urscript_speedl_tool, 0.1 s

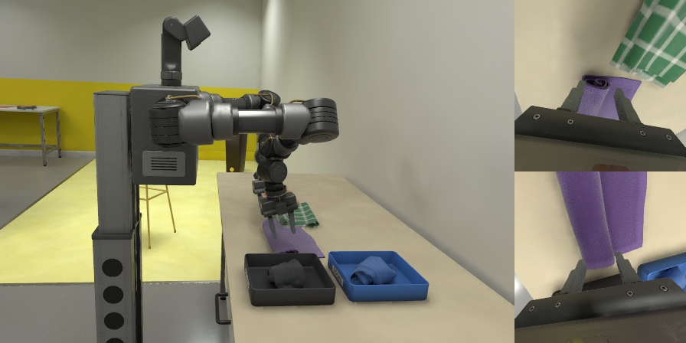R 108 483 1276, 23 97 5, 95 -24 20, 53. L 74 493 1524, 17 98 -14, 97 -14 20, 53. Base. Camera 1385, 1 22 98, 100 -5 0

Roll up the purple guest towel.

speedl(in_tool([0.008, -0.028, 0.024, -0.09, 0.01, 0.00]), a=5) # right
rq_move(132) # right
speedl(in_tool([-0.147, -0.057, 0.025, -0.32, 0.47, 0.04]), a=5) # left
rq_move(132) # left
set_base([0.000, 0.000, 0.00])
